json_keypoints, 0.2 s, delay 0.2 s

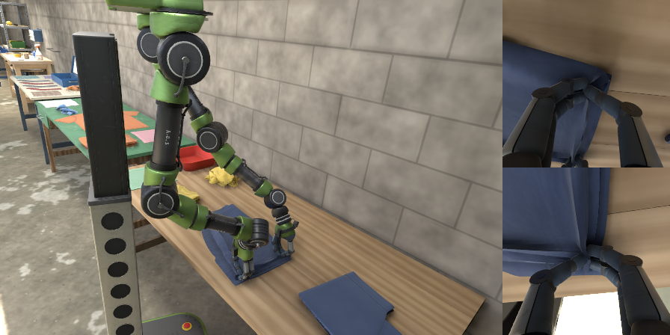R 297 -174 18, 1 0 -100, 29 -96 1, 0, tips 0 -6 141, 12 8 144, -12 9 144. L 496 -112 17, 0 0 -100, 35 -94 0, 0, tips 0 6 141, 12 -6 144, -12 -6 144. Base. Camera -70 -1042 850, 36 84 -39, 93 -37 7
{"right": {"points": [296.1, -173.9, 137.6, 293.9, -164.8, 17.6, 299.7, -184.0, 17.7], "thumb": [0.0, -6.1, 141.1], "index": [11.5, 8.3, 144.1], "middle": [-11.5, 8.6, 144.3]}, "left": {"points": [495.7, -112.3, 137.2, 499.9, -121.7, 17.2, 492.8, -103.0, 17.2], "thumb": [0.0, 5.6, 141.3], "index": [11.5, -6.1, 143.9], "middle": [-11.5, -5.9, 143.7]}, "base": [0.0, 0.0, 0.000]}

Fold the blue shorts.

{"right": {"points": [296.0, -171.2, 154.7, 292.5, -161.7, 34.7, 298.3, -180.9, 34.7], "thumb": [0.0, 11.6, 130.8], "index": [11.5, -7.6, 136.2], "middle": [-11.5, -8.3, 136.3]}, "left": {"points": [494.6, -108.1, 155.0, 498.7, -117.6, 35.0, 491.6, -98.9, 35.0], "thumb": [0.0, -13.3, 130.3], "index": [11.5, 9.2, 136.7], "middle": [-11.5, 9.2, 136.5]}, "base": [0.1, 0.2, 0.000]}
